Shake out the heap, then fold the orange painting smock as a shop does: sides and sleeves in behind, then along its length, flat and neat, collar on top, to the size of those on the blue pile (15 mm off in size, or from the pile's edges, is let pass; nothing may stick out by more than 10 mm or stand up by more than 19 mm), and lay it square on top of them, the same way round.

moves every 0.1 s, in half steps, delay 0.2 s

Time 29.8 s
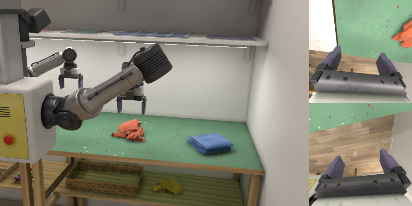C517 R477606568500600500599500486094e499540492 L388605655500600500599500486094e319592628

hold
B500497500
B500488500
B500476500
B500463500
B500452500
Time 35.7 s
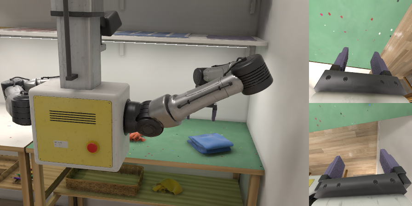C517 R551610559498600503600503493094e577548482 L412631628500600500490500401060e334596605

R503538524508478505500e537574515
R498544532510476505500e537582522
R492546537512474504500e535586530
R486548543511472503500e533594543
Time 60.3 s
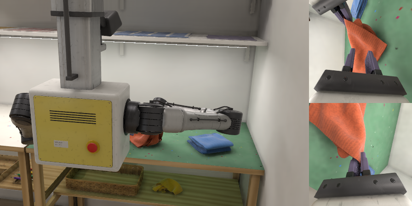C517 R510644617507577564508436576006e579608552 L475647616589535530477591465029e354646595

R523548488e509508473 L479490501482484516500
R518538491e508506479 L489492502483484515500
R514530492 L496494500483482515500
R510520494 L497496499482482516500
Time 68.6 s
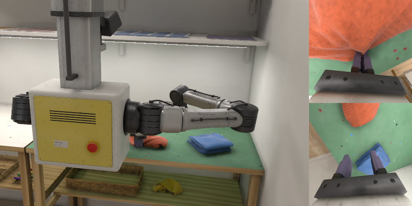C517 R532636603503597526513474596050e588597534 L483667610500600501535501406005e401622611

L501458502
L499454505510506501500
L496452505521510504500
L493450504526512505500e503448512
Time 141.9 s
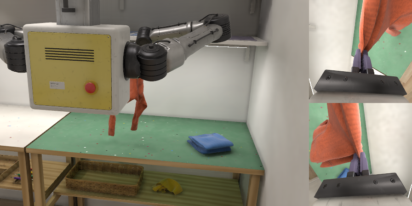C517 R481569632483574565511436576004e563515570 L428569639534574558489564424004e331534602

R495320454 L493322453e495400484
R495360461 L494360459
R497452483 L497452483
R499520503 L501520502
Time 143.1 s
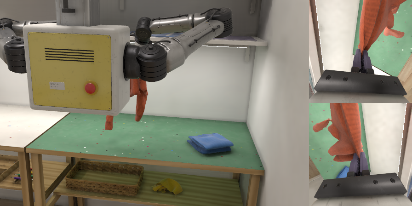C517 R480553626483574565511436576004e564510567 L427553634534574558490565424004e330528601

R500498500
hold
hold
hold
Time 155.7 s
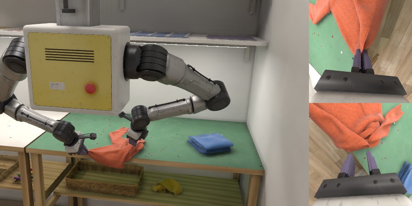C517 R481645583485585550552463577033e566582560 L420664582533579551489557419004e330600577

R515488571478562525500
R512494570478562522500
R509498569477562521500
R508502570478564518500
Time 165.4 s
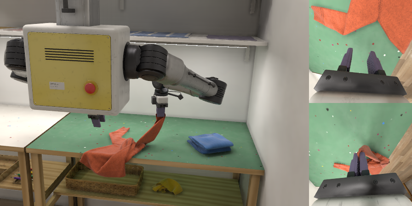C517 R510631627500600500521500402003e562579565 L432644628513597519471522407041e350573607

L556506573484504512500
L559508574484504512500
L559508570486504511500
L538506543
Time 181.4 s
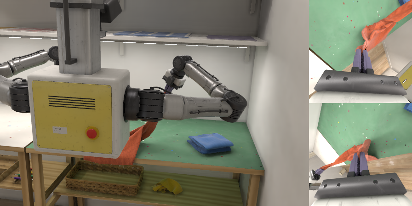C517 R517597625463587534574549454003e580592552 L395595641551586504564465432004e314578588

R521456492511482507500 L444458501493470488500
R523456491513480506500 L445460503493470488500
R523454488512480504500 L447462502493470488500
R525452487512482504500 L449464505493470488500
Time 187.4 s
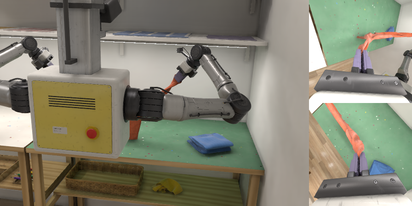C517 R529582625447577536555499583003e582592547 L369582648561577520578446469004e302576573

R510514517538448474500 L490512518e504498507
R508512516538446474500 L488510519e503498505
R507510515537446475500 L490510518e504500507
R507510515537446475500 L490510518e504502507
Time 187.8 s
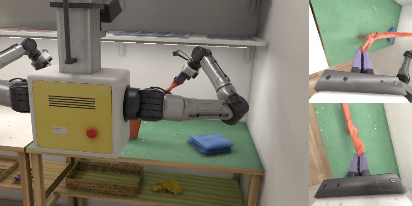C517 R531584629447577536517468593003e581594549 L367585652561577520578446469004e303577575

R507508515538446474500 L490510515e504502507
R506508513538446474500 L490508515e504502507
R505508511537448475500 L491508512e504500507
R505506509537448475500 L493506511
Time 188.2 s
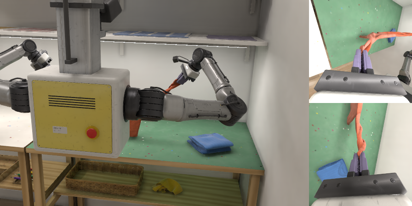C517 R532586632447577536474445579003e580596551 L365587655561577520578446469004e304577576

R504506507537446475500 L495504510
R503504505538446474500 L497502507
R503502505535450477500 L498502504
R501500502521468485500
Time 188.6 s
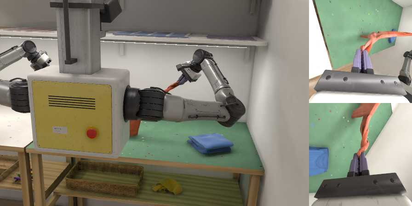C517 R533588634447577536438436546003e579597552 L364588658561577520578446469004e304577577

hold
hold
R500500500
hold
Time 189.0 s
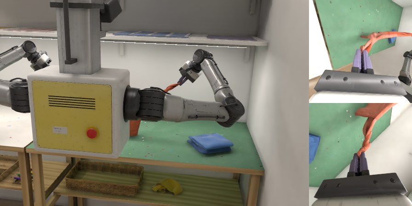C517 R533588634447577535426438524003e578598553 L363588658561577520578446469004e305577577

hold
L498498501
R500500500502500499500
hold
hold
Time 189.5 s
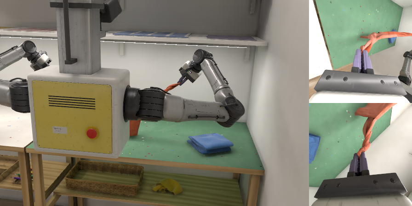C517 R533588634447577536426438524003e578598553 L363588658561577520578446469004e305577577

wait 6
R506502510504494514500 L496502509501504486500
R511504519508488525500 L494504520501510471500
R514506527510488529500e494522501 L494508529500512469500
R512506535508490525500e490514511 L498506536501510474500
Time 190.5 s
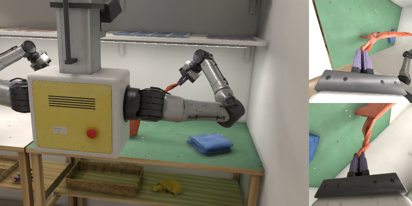C517 R533588635444575536428435523003e578599553 L363588659564575519576443468004e305578577

R513504548505492520500e478512530 L502504550499508479500
R513504560503494517500e470504546 L505504562498506485500
R513502572503496512500 L507504573499506487500
R513504576502496511500 L507504577500504488500
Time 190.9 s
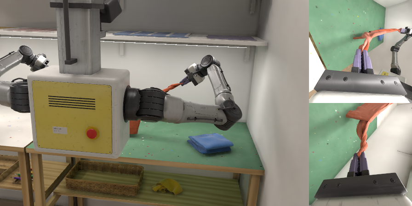C517 R536590642429561534440422514003e575602556 L362589666578561514561430463004e309582583

R511506564502498508500 L509506565499502491500
R506508545500500504500 L506508545
R504520521 L502520522498500501500
R500534504498502497500 L499534505498498504500
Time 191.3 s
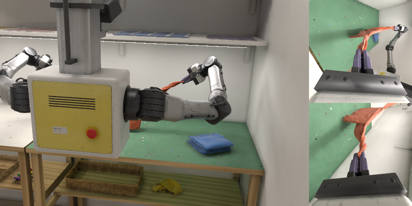C517 R539590657422554533446416510003e567601568 L364590681584554510553425461004e322582596

R500550496494502494500 L499550494497496507500e486512492
R500558488493502492500 L498560489495496508500
R498566480493504492500 L496566481495496510500
R496570470493504492500 L496570470495496510500
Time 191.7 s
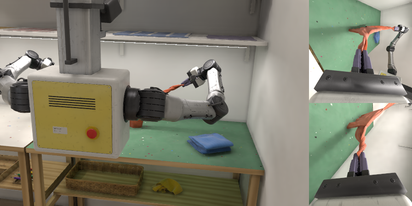C517 R539599659424557532444418514003e566604568 L364599683582557510556426464004e324585598

R496578451493504492500 L491576450495496510500
R493584434492502491500e536536429 L488584435496496512500
R490590417491502489500 L488590418496496512500
R488594407491504489500 L486594408494496513500e438514421
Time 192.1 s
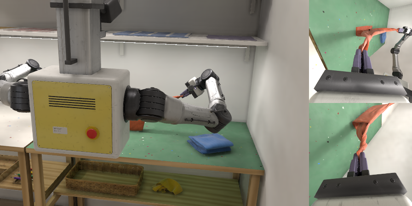C517 R538612653428562531441422518003e569610561 L363612677578562510562428468004e318589592

R487596398491504489500 L483596398494498513500e442506420
R488596395491502489500 L482596394494498513500e448498422
R488594395490502487500 L483594395494498513500
R489588397488502488500 L484586397494498513500
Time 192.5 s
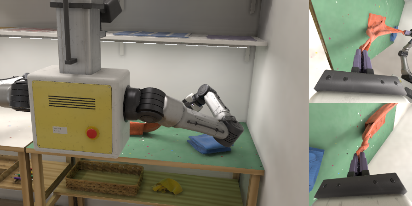C517 R535634631435570529434429525003e580617536 L360634656570571510570434472004e302593572

R489578404489502490500 L485578406494498513500
R489570413492502491500 L485570413494498513500
R491558428492502491500 L487558428495498510500
R494546440493502492500 L491546442494498509500
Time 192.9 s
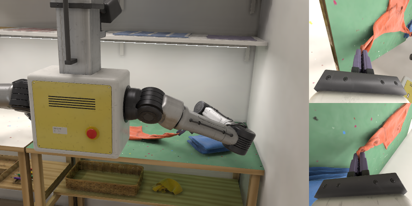C517 R533650612441576525430436531003e584615523 L357650637564577508576439476004e297592561

R497534457491502494500 L494534459495498508500
R497526469492500495500 L495524468497500507500
R497518476495500496500 L494520475496500505500
R500512481495500496500 L494514483496500505500
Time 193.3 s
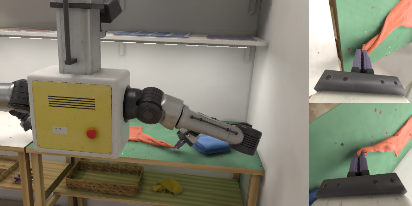C517 R531661599446581522427441535003e586611514 L355661624558581506580444479004e294591555

R501508490 L498506489
R501502497 L500502496498500501500
R500500500499500498500
hold
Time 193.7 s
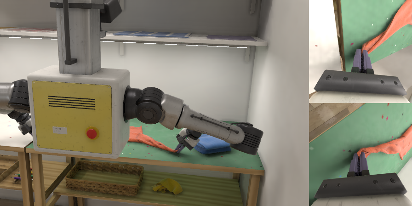C517 R531664595447583519426444537003e587611512 L354664620556583504582446480004e293590553

hold
R500500500500500500523 L500498500500500500522
hold
hold
hold
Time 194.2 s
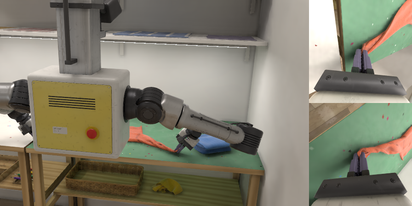C517 R531664596448583519425445537003e587611513 L354664620556583504582446481004e293590553

hold
hold
hold
hold
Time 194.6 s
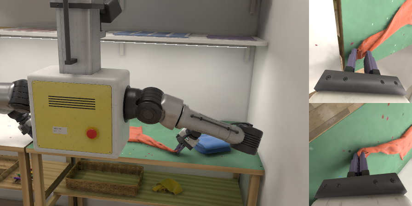C517 R531664596448583519426444537003e587611513 L354664620556583504582446481026e293590553

hold
hold
hold
hold
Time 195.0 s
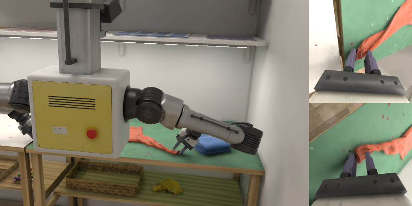C517 R531664595448583519425445537026e587611513 L354664620556583504582446481026e293590553

R502498499 L498500501500500500503
R505488497 L494490501
R513474494500500500504 L487474498500500500504
R523456491 L477454497
R525444492497502499500 L474442499500502500500
R507448512490510495500 L495448510499514503500
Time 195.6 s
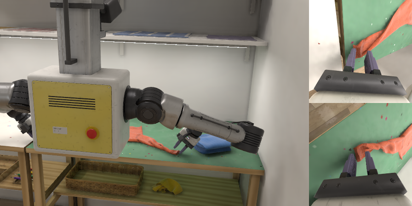C517 R533660595448583519425445537027e588606511 L352660620556583504582446481030e292588551

R482462532482520490500 L525462522499528503500
R469470545480524486500 L543468532500534504500
R467474546480526486500 L545472531500536504500
R469476542478526487500 L545476529499536505500e529512567
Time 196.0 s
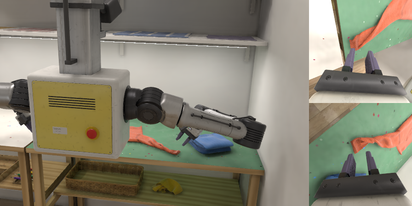C517 R533650598454587516427452549030e587608518 L353650623555584497579447470030e294589556

R468480540478526487500 L545480529498534504500e532510567
R468482543477524486500 L545480531500534504500e534512564
R468488543477524486500 L544486530500536504500e538516563
R467492541478524487500 L544490530500536504500
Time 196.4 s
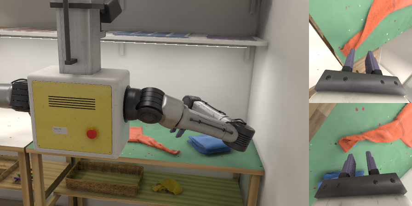C517 R526645607465593510434468568030e581616534 L363645629549585483571449451030e300592569

R467496541478526487500 L545494529499534503500
R467498541477526486500 L545498529499534503500
R468500543477526486500 L545500531500536504500
R467502541478524487500e458488570 L545504531500536504500
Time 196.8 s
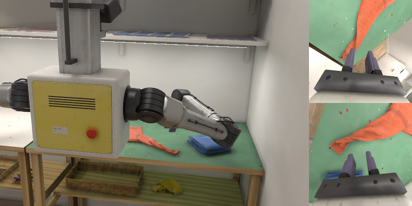C517 R520644615474597501445484582030e574619547 L371643634542587472559451436030e307594579

R467504541480524486500e461474570 L545504529500534504500
R469504542480524486500e460470569 L545506529500534504500
R468506540478526487500e458472565 L544508530499536505500
R467508541477526486500e454470563 L545508531499536505500
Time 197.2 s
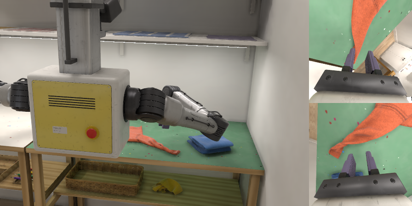C517 R513644624483598489460504592030e565617562 L381643641531588463542452423030e319596592

R467510541477524486500e450468561 L545512531500534504500
R467512541480524486500e447464560 L545514531500534504500
R467516541480526486500e444462558 L545516531500534504500
R467518541478526487500e436462557 L546520530500536504500
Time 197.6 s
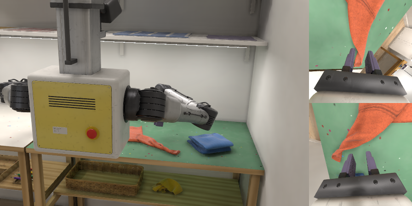C517 R506646633489596475479523595030e555610576 L390645647517588456522453415030e334597603

R465518542478524487500e427466553 L545524531500536504500
R466522544480524486500e414482552 L546526533500534504500
R468524540481524488500e410494545 L544524530500532504500
R480518524488516491500e439504523 L528516518501520502500
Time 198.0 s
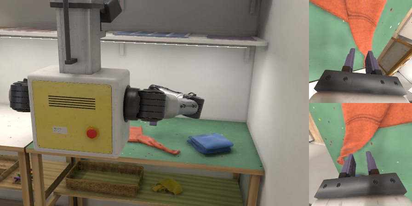C517 R499650641493592461499539592030e542603588 L400649654502588453500453412030e351598611

Re477500509
hold
hold
R498520501 L503520501
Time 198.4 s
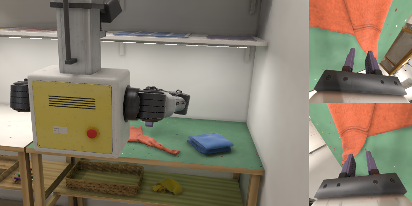C517 R495653647493588453513547587030e529602594 L406653658494588453488453413030e363599614

R495542503 L504542500
R493550500 L504550495
R496542498 L501542495
R497532499 L502530496
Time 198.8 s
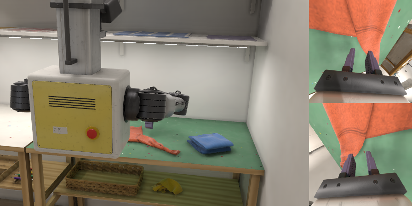C517 R494657648493588453513547587030e527604594 L406657658494588453488453413030e363601614

R498522501 L502522496
R498514497 L500514493
R498508489 L498508489
R499502487 L496504486
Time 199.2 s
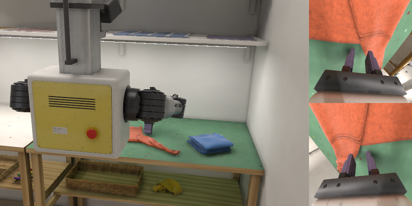C517 R493664647493588453513547587030e525607594 L406664657494588453488453413030e365605613

R499502482 L497502483
R496502479 L498502480
R497502476 L498502478
R496502474 L496502474
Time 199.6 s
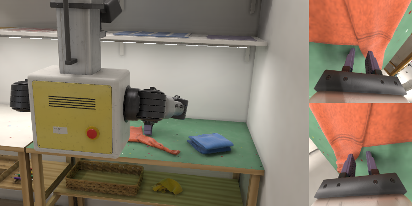C517 R493665645494588454513547588030e529609592 L406665654494588454488453412030e361606612

R496502474 L496500474
R499502482 L497502483
hold
R501502497
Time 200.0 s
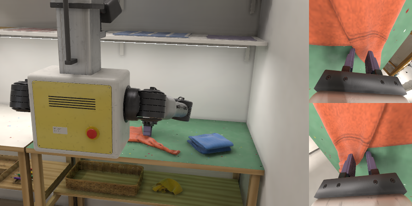C517 R492665640494589454513547588030e533610590 L405665650494588454488453412030e357606610

hold
R501502497502500499503 L498502497502500499503
R500506493511500498500 L499504494511500498500e478490495
R500508488521500496507 L498506489522500498506
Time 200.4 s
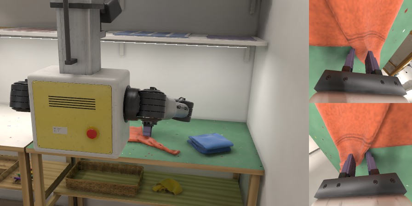C517 R492665640494589454513546588030e533610590 L405665650494589454488454412030e356606610

R498510485526500496500 L497508488527500498500
R499512487528500497506 L498510489527500495504
R500512488526498496500 L497510490527500495500
R501512490526498496504 L498510492527500495503
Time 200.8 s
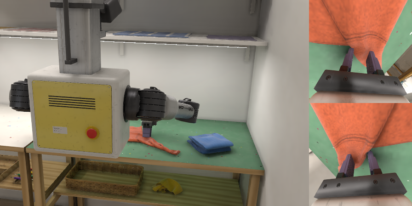C517 R492666638495595469514532594040e539610587 L405666648496595468487468406038e350604609

R499510491526500496500e529498482 L499508494527500498500
R500508496524500497500e526496484 L499506498525500499500
R501504497515500498500 L499504498515500498500
hold
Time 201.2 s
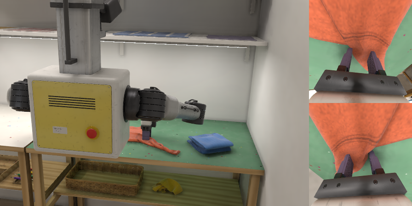C517 R492667637499600491513509599044e548610582 L405667647499600491486491401042e341604605

hold
R500500500498500501490 L500502500500500500490
R500500500500500500490 L500502500500500500490
R500500500500500500490 L500500500500500500490
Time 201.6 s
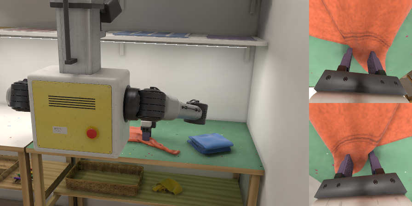C517 R492667637499600493514507599044e548610581 L405667647500600493486493401042e340604604

hold
hold
R500500500500500500503 L500502500500500500503
R500500500500500500495 L500502500500500500496
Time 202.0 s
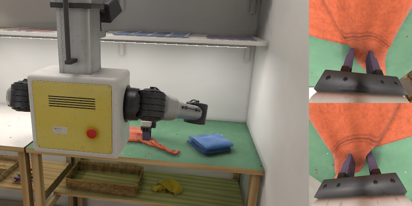C517 R492667637499600493514507599034e548610581 L405667647500600493486493401032e340604604

hold
hold
hold
hold
hold
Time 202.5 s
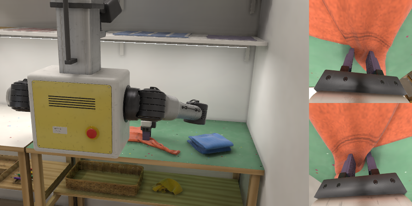C517 R492667637499600493514507599029e548610581 L405667647500600493486493401028e340604604

R500502500500500500493 L499500498498500501493
hold
hold
hold
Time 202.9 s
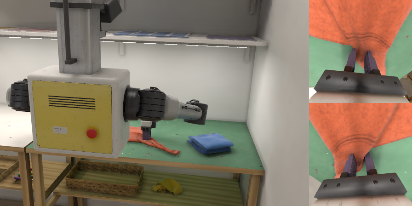C517 R492667637499600493514507599022e548610581 L405667647499600493486493401021e340604604

R500500500500500500493 L500500500500500500493
hold
hold
hold
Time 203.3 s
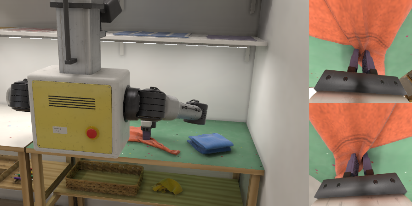C517 R492667637499600493514507599016e548610581 L405667647499600493486493401014e340604604

R500500500500500500494 L500500500501500502495
hold
hold
hold
R500502500500500500497 L500500500500500500497
